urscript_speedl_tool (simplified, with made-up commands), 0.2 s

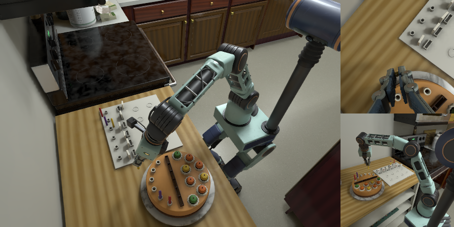R -107 708 407, -36 93 9, 25 0 97, 8. Base. Camera 1759, 1 75 66, 100 -1 0

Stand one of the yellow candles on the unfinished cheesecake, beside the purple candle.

speedl(in_tool([-0.177, -0.142, -0.110, 0.01, -0.02, -0.03]), a=5)
rq_move(244)
set_base([0.000, 0.000, 0.00])
